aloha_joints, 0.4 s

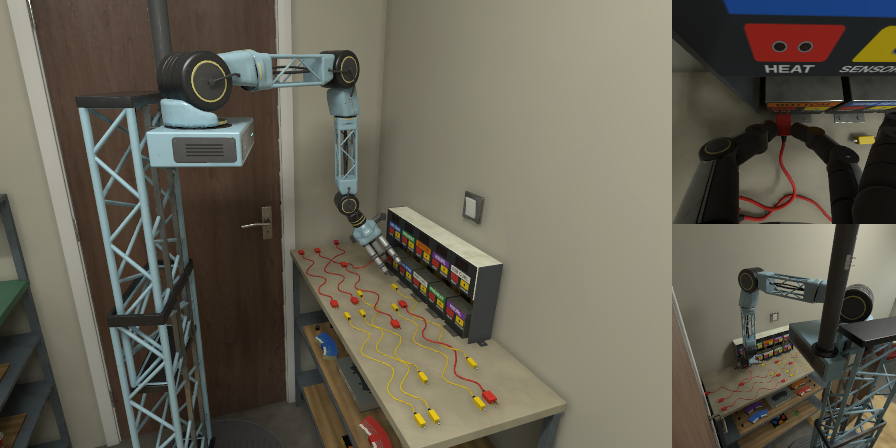R joints -41 81 0 96 35 -31 86, 636 393 66, 54 8 -84, 16 -99 1, 15, tips 0 -20 175, 30 125 157, 0 18 177, -30 125 156. Torso joints 959. Base. Camera 285 -1076 737, 11 94 -34, 99 -11 2
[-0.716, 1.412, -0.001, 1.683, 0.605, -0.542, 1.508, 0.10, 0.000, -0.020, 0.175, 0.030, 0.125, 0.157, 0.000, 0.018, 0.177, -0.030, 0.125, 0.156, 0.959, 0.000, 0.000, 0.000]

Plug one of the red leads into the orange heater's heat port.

[-0.715, 1.424, -0.019, 1.635, 0.598, -0.507, 1.503, 0.00, 0.000, 0.003, 0.164, 0.030, 0.127, 0.156, 0.000, -0.017, 0.158, -0.030, 0.125, 0.155, 0.958, 0.000, 0.000, 0.000]
